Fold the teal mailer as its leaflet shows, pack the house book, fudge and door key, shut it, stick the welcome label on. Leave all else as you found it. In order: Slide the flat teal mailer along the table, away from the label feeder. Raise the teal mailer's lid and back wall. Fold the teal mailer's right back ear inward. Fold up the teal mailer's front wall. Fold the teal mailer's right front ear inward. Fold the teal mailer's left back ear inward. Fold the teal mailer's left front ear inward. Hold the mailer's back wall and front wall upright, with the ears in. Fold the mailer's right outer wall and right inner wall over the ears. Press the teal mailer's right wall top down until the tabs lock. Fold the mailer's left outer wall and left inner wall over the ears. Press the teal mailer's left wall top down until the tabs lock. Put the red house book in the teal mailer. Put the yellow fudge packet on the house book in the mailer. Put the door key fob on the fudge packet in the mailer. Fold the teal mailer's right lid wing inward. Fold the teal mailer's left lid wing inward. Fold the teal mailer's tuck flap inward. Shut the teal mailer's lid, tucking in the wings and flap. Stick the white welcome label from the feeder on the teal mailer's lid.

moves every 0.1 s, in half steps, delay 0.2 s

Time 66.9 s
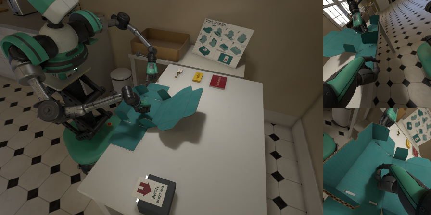C543 R471676419502598482542515589000t533578594i528612621m505541564r491538558l478538555e382634385 L478684513493600493497507600000t533422594i529390621m505460564r490462559l478463554e429604592

R500508497494502500500i499494502 L497436503
Ri499493503 L504422495498500499500
L516430477490502497500
R500510494 L523450460480506493500
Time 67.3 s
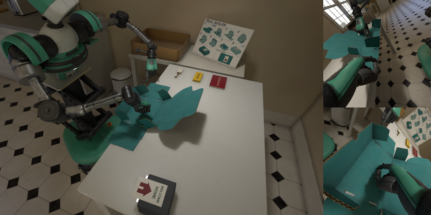C543 R471676419503598481543516589000t533578594i528611621m505541564r491538558l478538555e382634385 L478674513494600493496507600000t533422594i529390621m505460564r490462559l478463554e427601594

L525472448478506492500e520504485
R498512496i499494502 L524484444481504492500e523508482
R498514496 L522488443482504493500e525510479
L520492441481504495500
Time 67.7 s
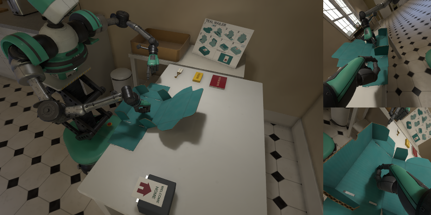C543 R471676419503598482543515589000t533578594i529611621m505541564r491538558l478538555e382634385 L482665504498598481500519598000t533422594i528390621m505460564r490462559l478463554e428601593

R497518495i499493502 L523490433481502505500
R495520496 L523490423477502518500
R495522496i499492502 L520488417477504528500
R497524495i500492503 L517488418479504532500
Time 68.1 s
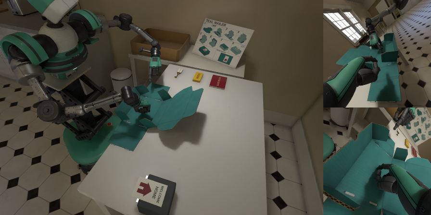C543 R471676419503598482544515589000t533578594i528611621m505541564r491538558l478538555e382634385 L486663491498595468502532595000t533422594i528390621m505460564r490462559l478463554e434604588

L513490419482502534500
L512492421482502534500
Ri500491503 L509496421479502534500e525554430
L505498423479502534500e516564428
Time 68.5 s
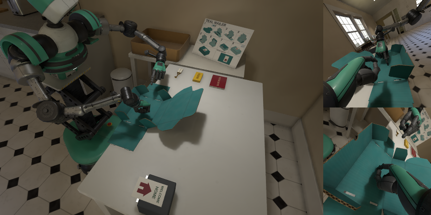C543 R471676419504599484544513589000t533578594i528611621m505541564r491538558l478538555e381634385 L489660474476586455495545589000t533422594i528390621m505460564r490462559l478463554e444611575

Ri501491503 L498502425480502536500e508566426
R495522496491500505500i501491503 L495502431483502533500e502558429
L495504456488502521500e497538453
R495522496i501490503
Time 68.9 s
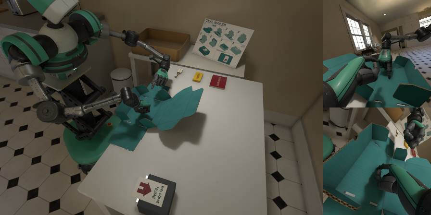C543 R471676419504599484544513589000t533578594i528611621m505541564r491538558l478538555e381634385 L488659458456570444484555582000t533422594i528390621m505460564r490462559l478463554e448623560

hold
hold
hold
Ri501490503 Lt505498500i500494498m500501506r500501501
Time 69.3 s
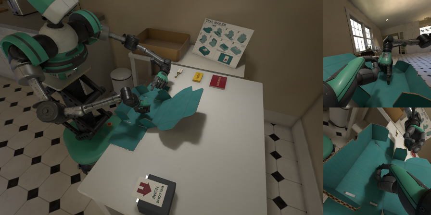C543 R471676419504599484544513589000t533578594i528610621m505541564r491538558l478538555e381634385 L487659454451565442481557580000t533422594i528390621m505460564r490462559l478463554e447628554

Lt514491497i500483491m500496533r500503516l501501504
Lt520484491i499477486m499456560r498480552l497495532
Lt517480483i498477483m499397539r494425556l487459550
Lt509483481i498486488m499394502r493394519l486419528
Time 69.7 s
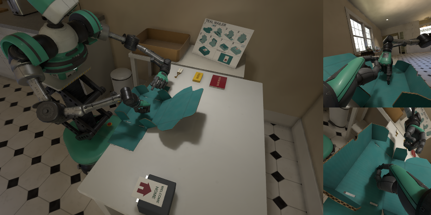C543 R471676419504599484544512589000t533578594i528610621m505541564r491538558l478538555e381634385 L487659454451565442481557580000t543417594i529378616m505461587r490466570l478464558e447628554

Lt503489486r495416485l485422497
Ri502489503 Lt498495495i500498498l490457481
Lt499498498i500496496m500494493r499489490
L507506498l499496496
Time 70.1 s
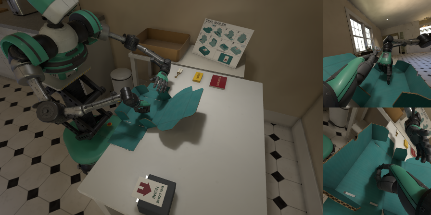C543 R471676419504599484544513589000t533578594i528610621m505541564r491538558l478538555e381634385 L487659454451565442481557580026t557397574i526362603m504350606r483361603l462385593e447628554

Ri502489504 L519534495t500500501i500497496e496522471
L531564494500498500500t500500501i500497496e492538444
L529576493i501496495e492536438
L522562495500498500500e496518449
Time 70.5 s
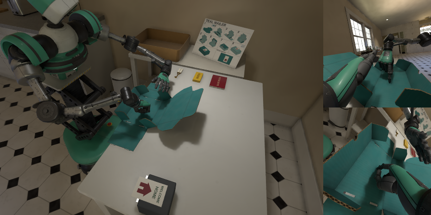C543 R471676419504599484544513589000t533578594i529610621m505541564r491538558l478538555e381634385 L489663454452565442481557580029t556396574i526359600m504347602r482355598l460377585e447629552

L513544497500498500500t501500500i500498497
L504526501t501500500i500498497
L491510505
L475500508t501500500i500498498
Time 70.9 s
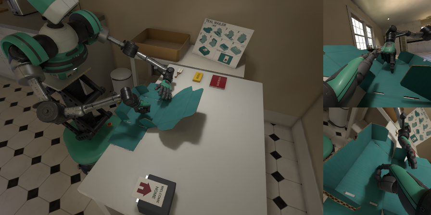C543 R471676419504599484544512589000t533578594i529610621m505541564r491538558l478538555e381634385 L493674454452565441480557579030t556396574i527357598m504347601r482355598l460377585e446634541

Ri501489503 L464498512502498501500i500498498
L457498514i500498497
L457500514r500500499l500500499
L458502512t498500500r500500499
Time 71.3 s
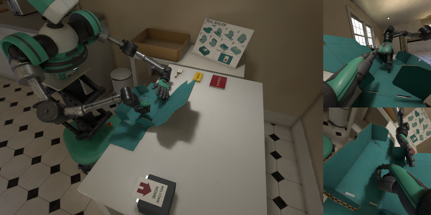C543 R471676419504599484544512589000t533578594i529610621m505541564r491538558l478538555e381634385 L488674455453566441480557579031t557397574i527356596m504347601r482355597l460377585e444636547

L461504512r500500499
L461506512i500498498r500500501l499500500e485500537
Ri501489503 L463510510r500500501l499499500
L464514509i501498497
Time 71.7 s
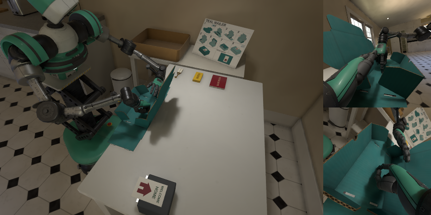C543 R471676419504599484544512589000t533578594i529610621m505541564r491538558l478538555e381634385 L480673458453566441480557579030t555396574i526357598m504347601r482355597l461377584e440638556

L474518507t500499500l500502502
L486520504i500501501l500501502
hold
Ll499503503
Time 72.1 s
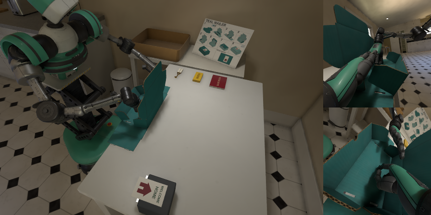C543 R471676419504599484544513589000t533578594i528610621m505541564r491538558l478538555e381634385 L474675460454566440480558579031t556396574i527355595m504347601r482355598l460376583e437638562

Ri502488503 Lt501501500l499503504
Ll499504505
R498520496 Lt500500501l498504505
R503506500 L496514499l498503504
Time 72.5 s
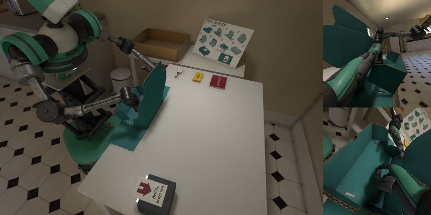C543 R471676419504599484545513589000t533578594i528610621m505541564r491538558l478538555e381634385 L474675460455566440481558579030t556396574i527356597m504347601r482355598l461375583e437638562

R506490505491500505500i502488504 Ll498503503
R492472504497506500500i501488504
R472458502506512492500 Ll498504504
R455454510513518485500i499508498e437506460 Ll498503503
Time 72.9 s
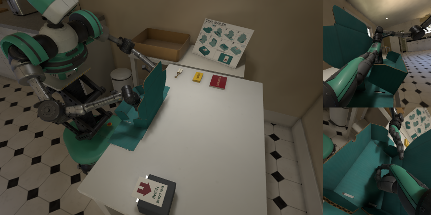C543 R472675420502598482545515588000t533578594i530601624m505541564r491538558l478538555e382634385 L474675460455566440481558579030t555396575i527356597m504347601r482355598l461376584e437638562

R452458523517520480500i499510497 Ll498503502
R454460540518522479500i499510497
R453464552518522476500 Ll498502501
R454474561518522476500 Ll498502500
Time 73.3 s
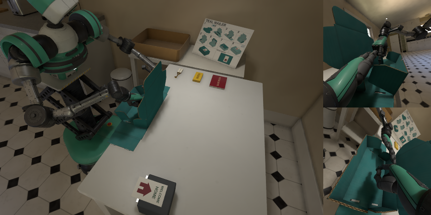C543 R463666423512599490557501582000t533578594i529606623m505541564r491538558l478538555e372635379 L474675460456567440482559579030t555396575i527356597m504347601r482355598l461379587e437638563

R454486561518522476500 Ll497501499
R458500553515522476500 Ll497500498
R460510547512520473500 Ll497499497
R462514542509516474500 Ll497499496
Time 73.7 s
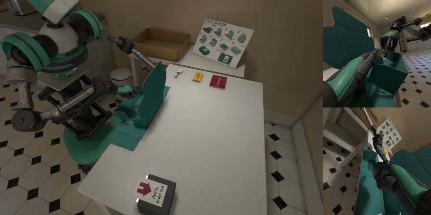C543 R454660435529596499568481571000t533578594i529609622m505541564r491538558l478538555e357639377 L474675460456567440482559579030t555396575i527356597m504347601r482355598l460379587e437638563

R465516539511514475500 Ll497498496
R473514529509510476500 Ll497498495
R479512525509508476500 Ll498498495
R485510518509506476500 Ll498499496
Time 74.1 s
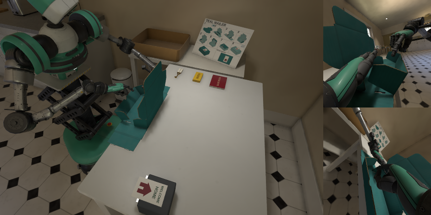C543 R447663444545589502570463561000t533578594i529609622m505541564r491538558l478538555e343645380 L474675460455567440482558579030t555396575i527356597m504347601r482355598l459376584e437638563

R485512518508508478500 Ll498499496
R485512521504514477500 Ll498499496
R485512524499522476500 Ll498499496
R484512526498526475500 Ll498499496
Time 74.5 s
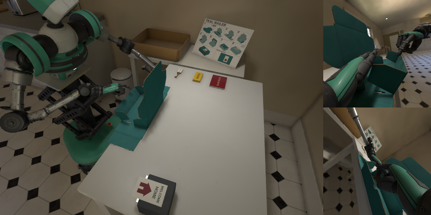C543 R444664448559580504566448554000t533578594i529609622m505541564r491538558l478538555e331650386 L474675460455567440481558579030t555396575i527356597m504347601r482355598l459373580e437638563

R484512526497526476500 Ll498500497
R479520534495520488500 Ll498500498
R477528543494512500500 Ll498501498
R485534542497504510500
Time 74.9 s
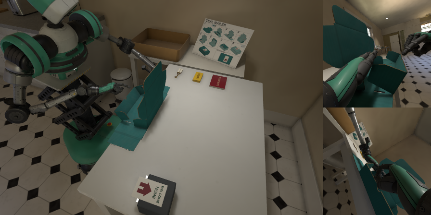C543 R441666453572569492565438543000t533578594i529609622m505541564r491538558l478538555e316658409 L474675460455566440481558579030t555396575i527356597m504347601r482355598l459372577e436638563

R499538533498500512500
R517538517498498509500 Ll499503503
R529534503500498506500 Lt500500499l499503505
R533514491502494507500 Ll499504506
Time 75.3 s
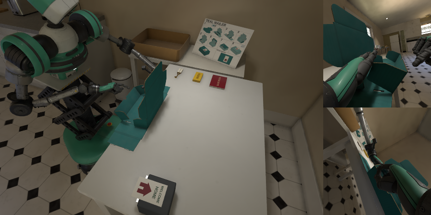C543 R438673460567573488570443543000t533578594i529609622m505541564r491538558l478538555e311660424 L473676460454566441481558579030t555396575i527356597m504347601r482355598l459372575e436638562

R533494486504490511500 Ll499503505
R531482482504486517500 Lt499500500l499503505
R532480480505486519500i499502499 Lt500500501
R534478481505486519500 Ll499503504
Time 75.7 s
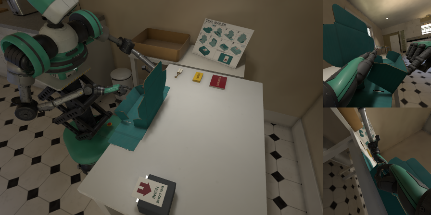C543 R444675459563577492571446546000t533578594i530607622m505541564r491538558l478538555e320662418 L474676460454566440480558579030t554396574i527356597m504347601r482355598l459375580e436638562

R534478481503486518500 Lt501500500l500503504
R533480483503488518500i497508498 Lt504501500
R530484483501492517500i496511497 Ll500502504
R516492493503496513500i496509497 L492512501t503501500
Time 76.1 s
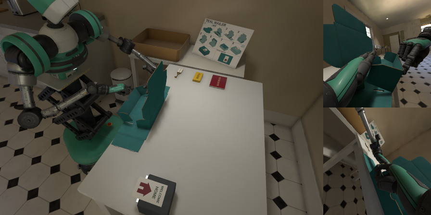C543 R449672456553585500572455554000t533578594i532602624m505541564r491538558l478538555e334660402 L474675460453566441480557580029t552395575i527356597m504347601r482355598l460376583e437638562

R504496498i496508497 L490512502t499500500l499503504
R497500500 L489512501t501500500l499504504
R496500502 L490514502502500504500t499500500l499504504
Ri499502499 L496520502500502494500t501500500l499503504
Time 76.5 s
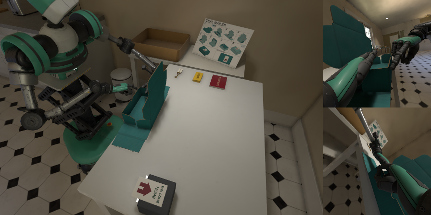C543 R452670455547588503573460555000t533578594i527612621m505541564r491538558l478538555e342658397 L473675460455566440481558579030t555396574i527356597m504347601r482355598l460376584e436638563

R500500500 L502526501496504483500l499503504
Ri500500499 L504530501494504479500
Ri501499500 L506532500494504476500t499500500l499503503
L506532500494502476500
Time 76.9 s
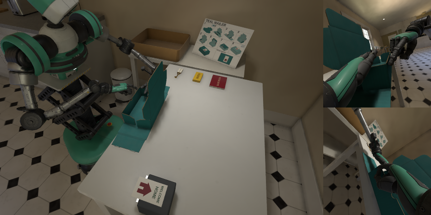C543 R451670455547588503573459555000t533578594i527614620m505541564r491538558l478538555e342658397 L474677460461569440489561578030t556396574i527356597m504347601r482355598l460377585e436639563

Ri501500500 L508530499494502476500l499502502
Ri501497502 L507524498495502478500e500504494
L504518498495502481500t500500501l500501501
L501514498497502487500t500501502l500500501
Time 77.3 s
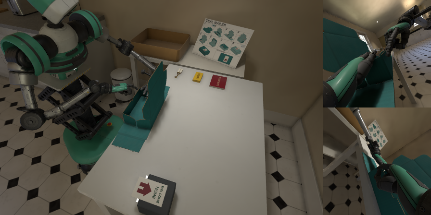C543 R451670455547588503573459555000t533578594i528613620m505541564r491538558l478538555e342658397 L477681460474573437503566575029t554395573i527356597m504347601r482355598l459379587e435641561

Lt502502503l501499500
Lt503503503
Lt503503504l501500500
Lt503503504l500500499
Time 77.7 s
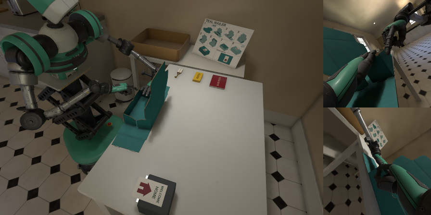C543 R451670455547588503573459555000t533578594i528610621m505541564r491538558l478538555e341658397 L478681460478574436508566574028t554394572i527356597m504347601r482355598l460378587e435640561

L497516500
Lt503503503
R500498500 Lt502503504l500498497
hold
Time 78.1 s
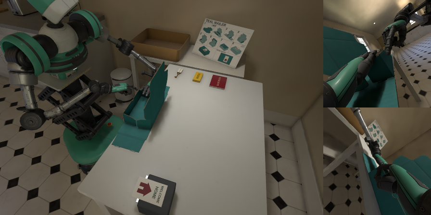C543 R451670455547588503573459555000t533578594i528610622m505541564r491538558l478538555e341658397 L478680460478574436508567574029t555395574i527356597m504347601r482355598l460380588e435640561

Lt502503503l500497496
R503502500 Lt503504504l499497496
Lt503503503l499497495
L497518500500500497500l499497495
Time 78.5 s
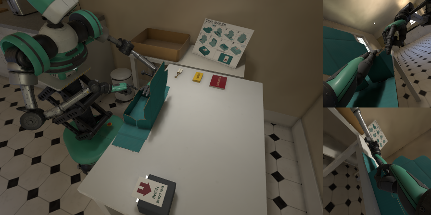C543 R451670455547588503573459555000t533578594i528610622m505541564r491538558l478538555e341658397 L478680460478574436508566574029t555396574i527356597m504347601r482355598l461379588e435640561

L497518500500500494500l499498495
Ll499498495
L498518499498500496500l499497495
Ll499497494
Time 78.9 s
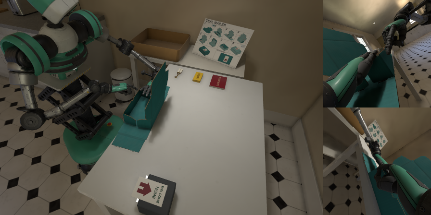C543 R451670455547588503573459555000t533578594i528610622m505541564r491538558l478538555e342658397 L478680460479574436509566574030t556396574i527356597m504347601r482355598l460378586e435640561

Ll499497493
Ll499496493
Ll500499496
Lt502503503l501503503
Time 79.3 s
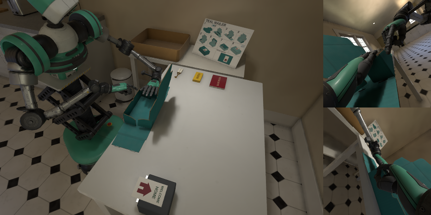C543 R451670455547588503573459555000t533578594i528610622m505541564r491538558l478538555e342659397 L478680460480574436509566574030t556396574i527356597m504347601r482355598l459374581e435640561

Ll501503504
R501500498 Ll500502504
R493502481503494505500
R481502458507486514500 Lt502503503l500501503
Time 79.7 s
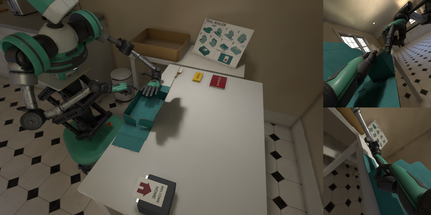C543 R451670455547588503573459555000t533578594i528610622m505541564r491538558l478538555e341659397 L478680460480574436509566574030t555396574i527356597m504347601r482355598l460376582e435640561

R472502440509482518500
R469500432509482518500 Lt504503503l500501502
R463502422511488512500
R457506414513496506500 Ll499501501
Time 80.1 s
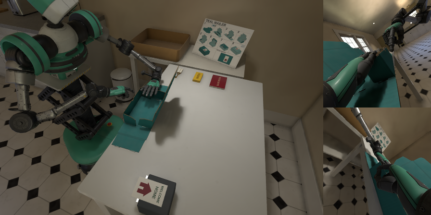C543 R446671447539592510571463560000t533578594i528610622m505541564r491538558l478538555e340652387 L478680460480574436510566574030t553396575i527356597m504347601r482355598l460375583e435640561

R457508417514500502500 Lt503503502
R465508426513502497500 Lt503503502
R470508433511504496500 Ll499502501
R472508437511504496500e458434478 Lt504503502l499502502
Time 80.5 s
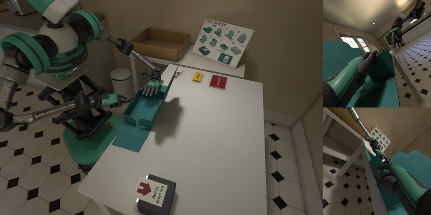C543 R437671431536591520570460559000t533578594i528610622m505541564r491538558l478538555e329635373 L478680460480574436510566574030t554396575i527356597m504347601r482355598l460376584e435640562

R475508437511504496500 Lt503502502l499503502
R479506438511504496500 Ll500502503
R481508439508504496500 Ll500501502
R482508441508504496500 Lt505503502
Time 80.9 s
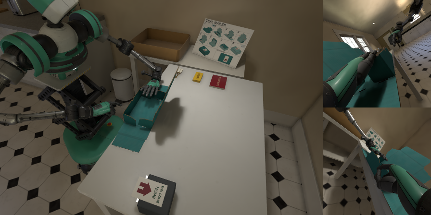C543 R432673418540588525570453553000t533578594i528610622m505541564r491538558l478538555e321621368 L478680460480574436510566574029t554396574i527356597m504347601r482355598l460378585e435640561

R493508440514506493500
R506508437518506491500 Lt505504502
R534498437520502488500 Ll499501500
R564482439518500484500
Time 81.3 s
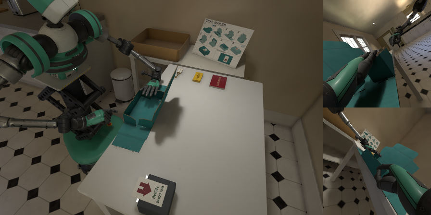C543 R429674406545584531570446546000t533578594i528610622m505541564r491538558l478538555e313623371 L478680460480574436510567574030t556396574i527356597m504347601r482355598l460377586e435640561

R587470443518498481500 Lt504503503l499501500
R596472445520496483500e596558510 Lt505504503l500502502
R599480460516500487500e600542506
R600490477508506494500 Lt504503503
